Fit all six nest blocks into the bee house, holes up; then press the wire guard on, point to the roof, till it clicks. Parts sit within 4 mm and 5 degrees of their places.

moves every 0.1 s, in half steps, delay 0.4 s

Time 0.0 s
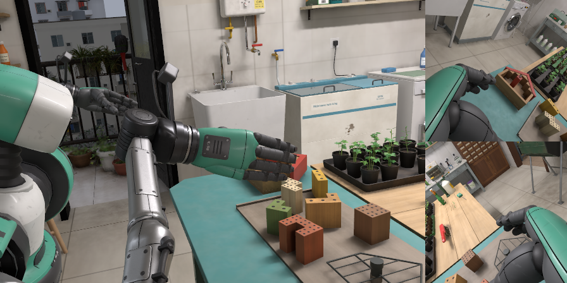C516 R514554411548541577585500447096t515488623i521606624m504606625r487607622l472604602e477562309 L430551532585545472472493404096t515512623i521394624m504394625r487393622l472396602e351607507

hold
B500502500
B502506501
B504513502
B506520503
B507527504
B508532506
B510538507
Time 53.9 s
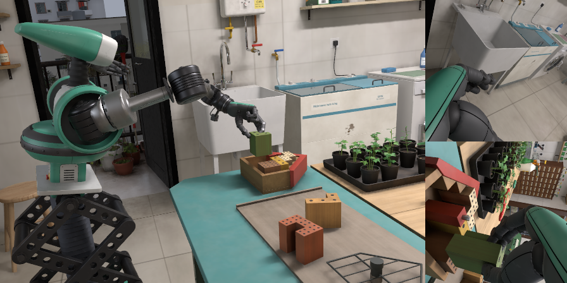C516 R528594580523561424596501529024t515527624i524565625m507565626r490543556l478542551e478539530 L393538707589545488490493401096t515512623i521394624m504394625r487393622l472396602e333598674

R496512496
R496516496
R498516498
R500520500
R502524500
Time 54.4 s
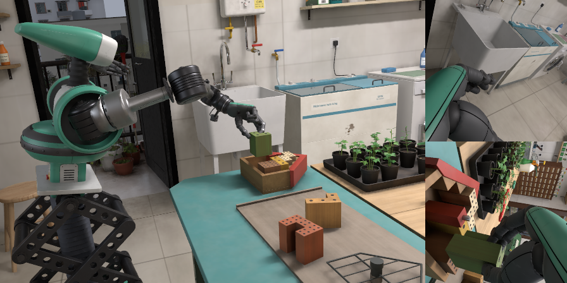C516 R528596580524562425595499530024t515527624i524565625m507565626r490543556l478542551e478539529 L393538707589545488490493401096t515512623i521394624m504394625r487393622l472396602e333598674

R504522500
R506518497
R504514498
R500512500
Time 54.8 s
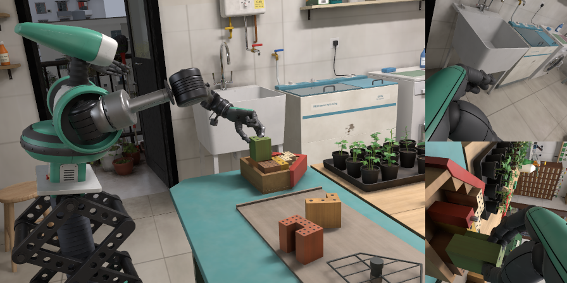C516 R528599579524562425596499530024t515527624i524565625m507565626r490543556l478542551e479541529 L393538707589545488490493401096t515512623i521394624m504394625r487393622l472396602e333598674

R500514500e500502502
R500518500e500504502
R498526500e501508506
R498532500
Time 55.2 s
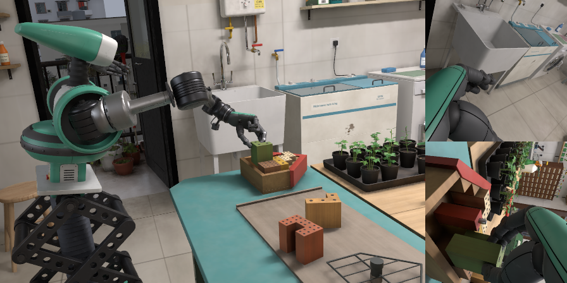C516 R529604579524562425596499530024t515527624i524565625m507565626r490543556l478542551e479544529 L393538707589545488490493401096t515512623i521394624m504394625r487393622l472396602e333598674

R498536498
R500534498
R500532498
R498528498t501514497i499493498m499492497
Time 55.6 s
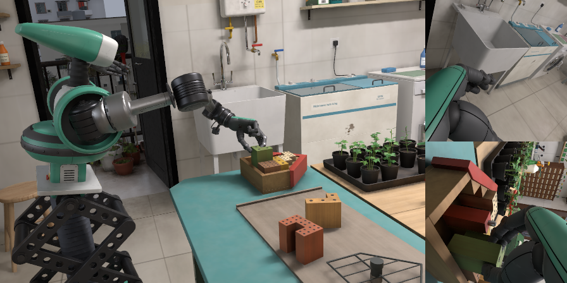C516 R528610579524562425596499530024t515527624i524565625m507565626r490543556l478542551e480546531 L393538707589545488490493401096t515512623i521394624m504394625r487393622l472396602e333598674

R498520498t500505499i500498499m500497499
R500510500t500499500i500501500m500501500
Ri500502500m500502500
Rt500499500i500502500m500503500
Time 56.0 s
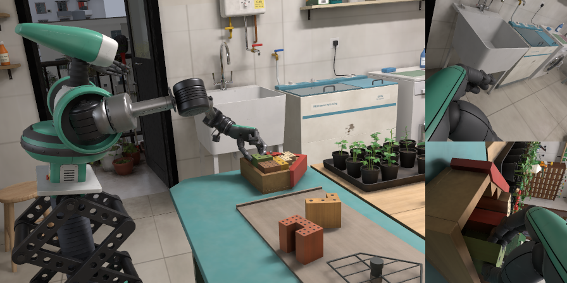C516 R528617579524562425596499530024t515526624i524565625m507565626r490543556l478542551e480550532 L393538707589545488490493401096t515512623i521394624m504394625r487393622l472396602e333598674

Rt500498500i500503500m501503500
Rt500495500i500506500m501509500r500499501l500499501
Rt500495500i500506500m501510500r501497503l500500503
R502502500t500498500m500511500r500498506l500499504
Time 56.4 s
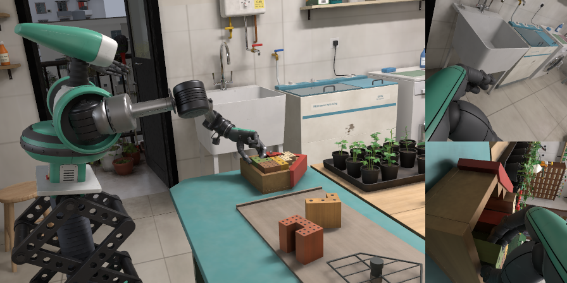C516 R528618579524562425596499530028t515524624i524567625m506566626r490543556l478542551e480550532 L393538707589545488490493401096t515512623i521394624m504394625r487393622l472396602e333599674

Rm500511500r500499504l501498506
Rm500511501r500500503
Rr500500502l500500502
Rm501508501r500500502l500500502
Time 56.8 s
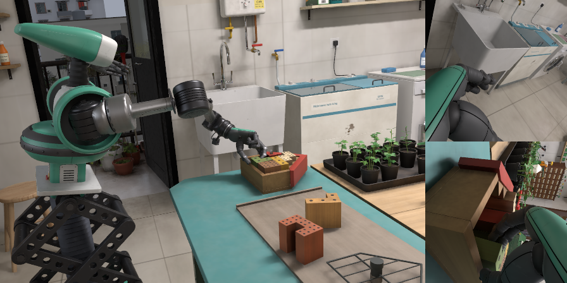C516 R528618579524562425596499530036t515520624i524573625m506569625r490540558l478542553e480550532 L393538707589545488490493401096t515512623i521394624m504394625r487393622l472396602e333599674

Rr500500502
R504496500r500500502l501499502
R504480502r500500502
R504460500t500496500i500503500m500511501r500500502
R503444494502506502500t500490500i500509500m500515500e497468488
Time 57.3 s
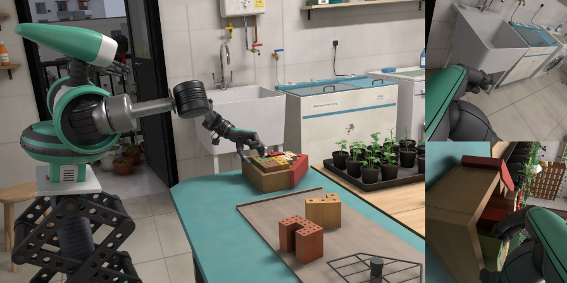C516 R528618579524562425595499530039t515520624i524574625m506574625r490540563l478540558e480550532 L393538707589545488490493401096t515512623i521394624m504394625r487393622l472396602e333599674

R502436482506514501500t500486500i500514500
R507440455508522501500t500483500i500517500m500510500
R515454426512530503500t500482500i500517500m500511500
R519466408514534503500t500482499i499516499m500514500
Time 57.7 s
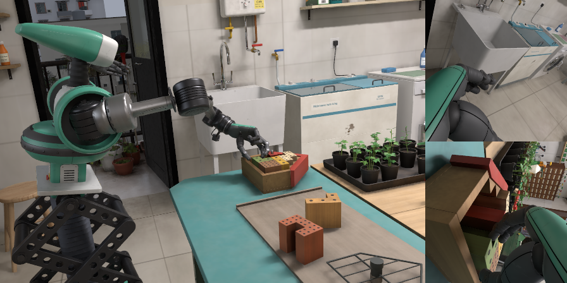C516 R528613579524562425596499529046t515518624i524576625m507583626r490540566l479539560e480548531 L393538707589545488490493401096t515512623i521394624m504394625r487393622l472396602e333599674

R520474395512534503500t500488498i499511499e497488430
R519480393512534501500e493490428
R517482394512532499500e488496425
R517486392510530499500e484500423
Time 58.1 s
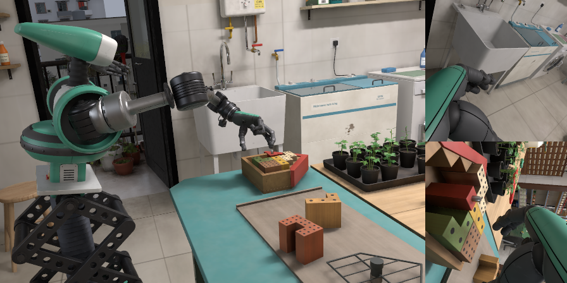C516 R530601567509568427599499511086t515497625i524598626m507598625r490540566l479539560e480543523 L393538707589545488490493401096t515512623i521394624m504394625r487393622l472396602e333598674

R517488390510530499500e480502426
R517496390510530499500e479508430
R519494392512530497500e477508436
R517496392510528495500e476510440
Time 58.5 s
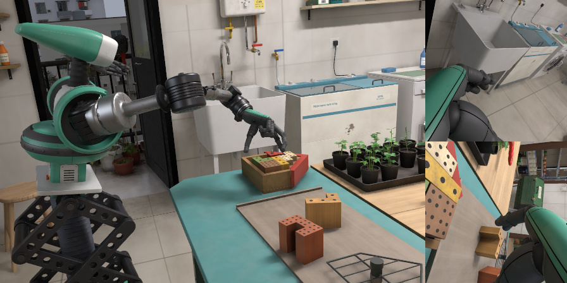C516 R533597544492575434599499487096t515488623i523604625m507606625r490540566l479539560e478541506 L393538707589545488490493401096t515512623i521394624m504394625r487393622l472396602e333598674

R517496390510528495500e474512444
R517498390510530495500e475512450
R517500390510530495500e475512456
R515504392509528493500e476514460
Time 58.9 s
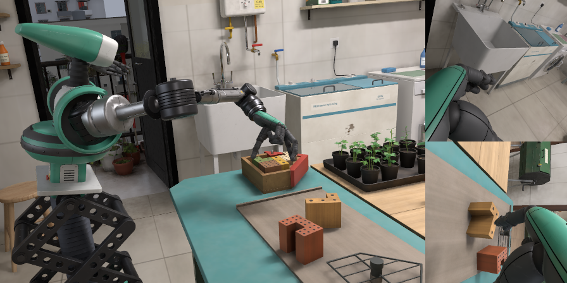C516 R537596521479580444594500465096t515488623i523604625m507606625r490540566l479539560e474543491 L393538707589545488490493401096t515512623i521394624m504394625r487393622l472396602e333599674

R515504392509530493500e478512466
R515506390509530493500e483510474
R515510390509532491500
R515514394507532489500
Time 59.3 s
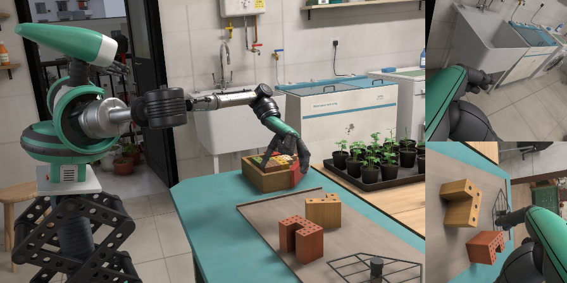C516 R540597497471585456584500445096t515488623i523604625m507606625r490540566l479539560e468545480 L393538707589545488490493401096t515512623i521394624m504394625r487393622l472396602e333599674

R514520400507532489500
R510524419507532489500
R506528441507528489500
R505530469503518494500
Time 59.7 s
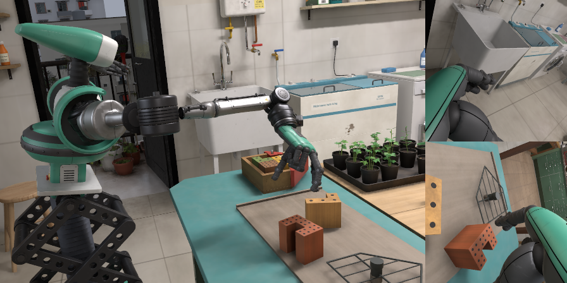C516 R543599474467590470568500427096t515488623i523604625m507606625r490540566l479539560e464548474 L393538707589545488490493401096t515512623i521394624m504394625r487393622l472396602e333599674

R503528490500508498500
R500518500
hold
hold
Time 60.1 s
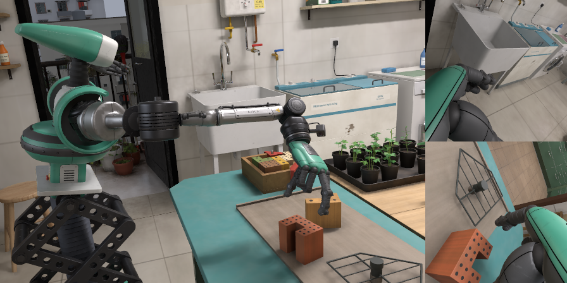C516 R545605458468593482550501413096t515488623i523604625m507606625r490540566l479539560e464551473 L393538707589545488490494401096t515512623i521394624m504394625r487393622l472396602e333599674

hold
hold
R500520502
R500540502
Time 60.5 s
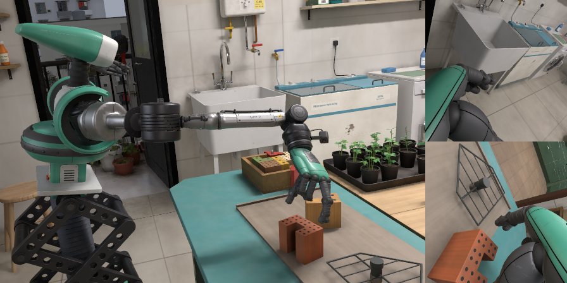C516 R545608458468593482549500413096t515488623i523604625m507606625r490540566l479539560e464552474 L393538707589545488490493401096t515512623i521394624m504394625r487393622l472396602e333599674

R502544502
R502536500t500508502i500497501m500497500e503504506
R500526500500500498500t500511502i500495501m500495500e500500502
R500514500i501496500m500495500
Rt500501500i501502499m500495500
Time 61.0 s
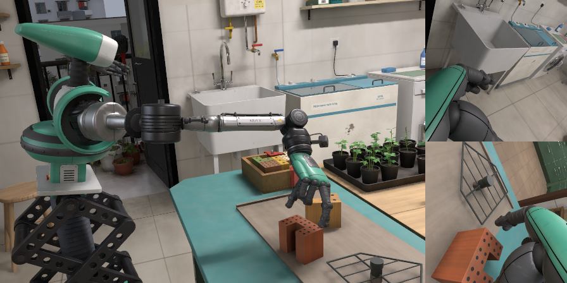C516 R545613459468593482549500413096t515488623i523604625m507606625r490540566l479539560e465554474 L393538707589545488490493401096t515512623i521394624m504394625r487393622l472396602e333599674

Ri501503499m500495500
Rm500495500
R498504500m500495500
Rm500495500
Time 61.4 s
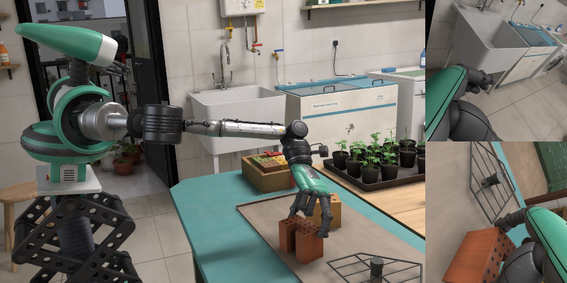C516 R545618459469593482549499413091t515495624i523601626m507601625r490540566l479539560e465554475 L393538707589545488490493401096t515512623i521394624m504394625r487393622l472396602e333598674

Rt500509501i500498500m500497500r500500499l500500499
Rt501517502i500495501m500495500r500500497l500500497
Rt501524502i500493502m500492500l501500497
Rr500500497
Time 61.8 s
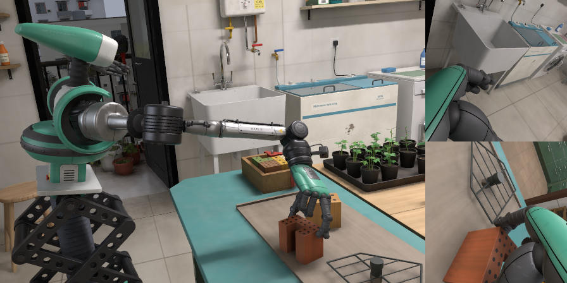C516 R545618459469593482549500413091t515493624i524602625m507596625r490540566l479539560e465554475 L393538707589545488490493401096t515512623i521394624m504394625r487393622l472396602e333599674

Rm500492500r500500497l501501497
R500496500t501521502m500491500
R500482500r500500497l500500498
R500462500i499493502r500501497l500500498
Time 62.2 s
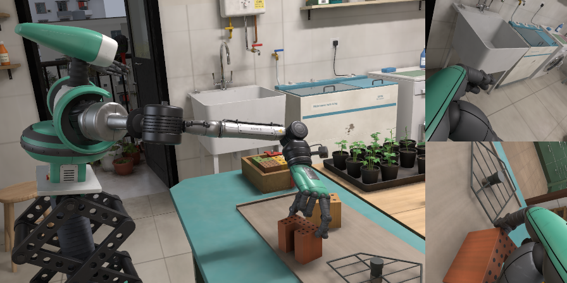C516 R545618459469593482549500413087t515495624i524600626m507595625r490540563l479539557e465554475 L393538707589545488490493401096t515512623i521394624m504394625r487393622l472396602e333598674

R499440506500494500500
R498424516500488500500m499490500r500501498l500501498
R498416538500482502500
R498418562500476502500
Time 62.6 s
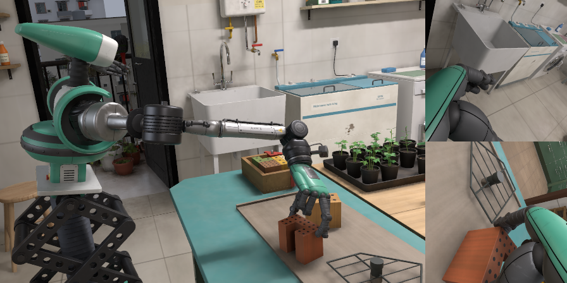C516 R545617459469593482549500413087t515496624i524601626m507596625r490540560l479540555e465554474 L393538707589545488490493401096t515512623i521394624m504394625r487393622l472396602e333599674

R498428583500472502500t499519502r499501499l500501499
R495442593498472500500e500478504
R496454601498472500500e508478515
R497462605500472502500t499519501m501489499r500501499e510480521
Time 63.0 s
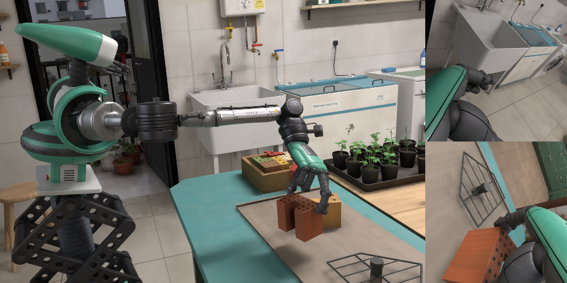C516 R545600464471593479558500419086t516497625i523601626m506596625r490541558l479541552e462549472 L393538706589545488490494401096t515512623i521394624m504394625r487393622l472396602e333598674

R495470607500472502500e517484524
R497474609500474502500e517478530
R497476611500474502500
R495482609500474500500
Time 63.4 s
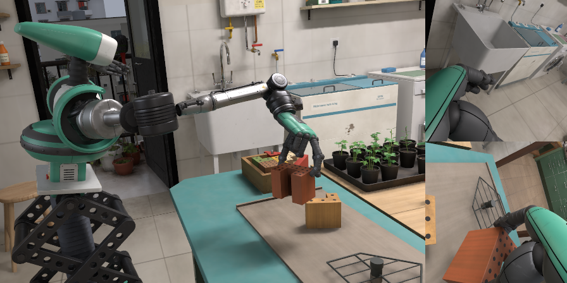C516 R545589482475593473572499431086t515497625i524601626m506596626r490542557l478542552e463546473 L393538707589545488490494401096t515512623i521394624m504394625r487393622l472396602e333598674

R495486609500474500500
R495490611500474500500
R495492611500474500500e521480552
R495494611500472500500
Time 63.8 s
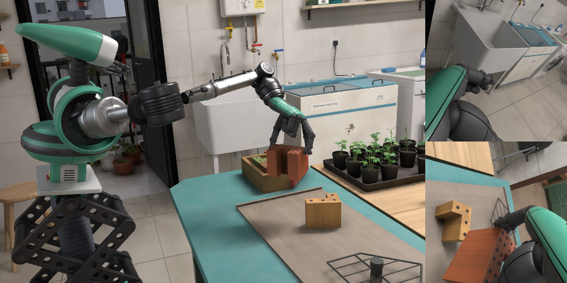C516 R544583508481593468586500449086t515497625i524601626m506596625r490542556l478542551e468541481 L393538707589545488490493401096t515512623i521394624m504394625r487393622l472396602e333598674

R495496611500472500500
R495498609500474500500
R495502609500474500500
R495504609500472500500e515492567
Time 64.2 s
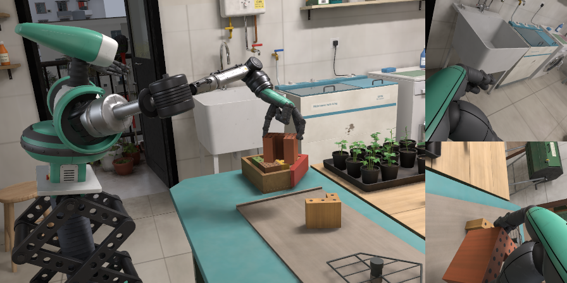C516 R543581532488592464594500467086t515497625i524601626m506596625r490542556l478542551e473538492 L393538707589545488490493401096t515512623i521394624m504394625r487393622l472396602e333599674

R495508609500472500500e511494565
R495510609500470500500e508498563
R495516607500468500500e507504566
R494518603500468500500
